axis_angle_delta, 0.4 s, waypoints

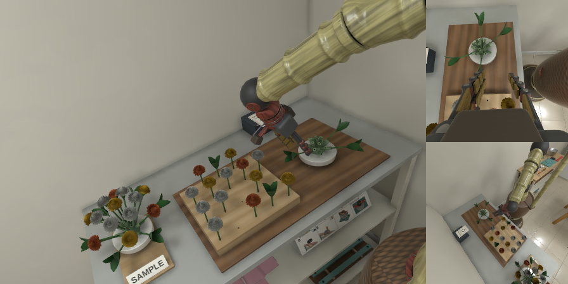R 465 152 196, 15 -46 -87, -95 -30 0, 58. Base. Camera -161 455 761, 81 -5 -59, -21 -96 -20

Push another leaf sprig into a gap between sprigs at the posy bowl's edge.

position: -7.7 13.9 -1.4; rotation: -0.96 -0.28 -0.02 18.7
base: 0.0 0.0 0.0
